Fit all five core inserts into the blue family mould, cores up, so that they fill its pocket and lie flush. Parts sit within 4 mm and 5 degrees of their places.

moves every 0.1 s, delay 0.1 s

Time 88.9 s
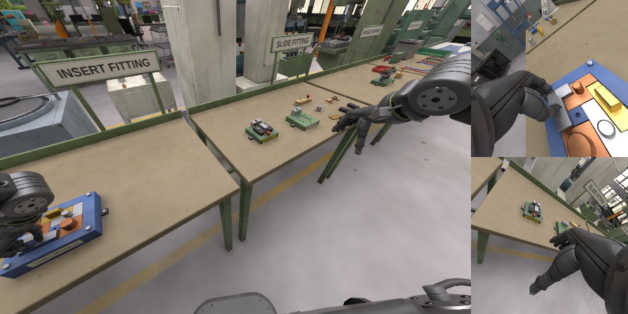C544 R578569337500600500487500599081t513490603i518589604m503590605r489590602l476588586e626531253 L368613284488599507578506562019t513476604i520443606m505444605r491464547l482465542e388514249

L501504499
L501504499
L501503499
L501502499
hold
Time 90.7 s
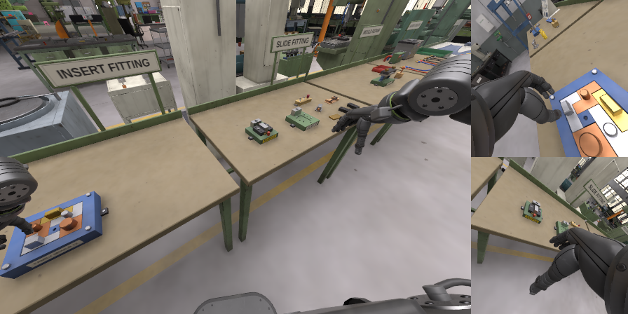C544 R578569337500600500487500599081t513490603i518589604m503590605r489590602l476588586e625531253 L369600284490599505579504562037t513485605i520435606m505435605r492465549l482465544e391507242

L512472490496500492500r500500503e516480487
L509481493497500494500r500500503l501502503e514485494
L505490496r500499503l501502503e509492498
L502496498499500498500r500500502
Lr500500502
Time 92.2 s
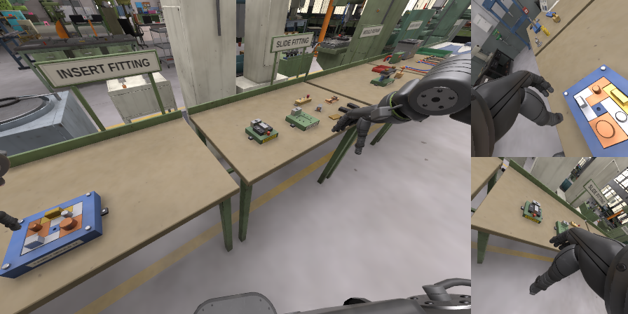C544 R578569337500600500487500599081t513490603i518589604m503590605r489590602l476588586e625531253 L374590280500600500579500561043t513489604i520432606m505433605r492466555l482467550e397499236

done
